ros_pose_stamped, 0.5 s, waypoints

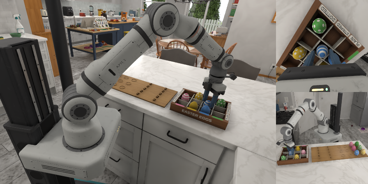R 605 302 58, 0 0 -100, 37 -93 0, 50. Base. Camera 322 -434 475, -11 87 -48, 99 15 6
pose: {position: {x: 0.6048, y: 0.3020, z: 0.0585}, orientation: {x: 0.982, y: 0.189, z: 0.000, w: 0.001}}
gripper: {position: 0.0499}
base: {forward: 0.0000, left: 0.0000, turn_left: 0.000}

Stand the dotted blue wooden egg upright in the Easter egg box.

pose: {position: {x: 0.5949, y: 0.3079, z: 0.0851}, orientation: {x: 0.982, y: 0.189, z: 0.000, w: 0.001}}
base: {forward: 0.0001, left: 0.0000, turn_left: 0.000}
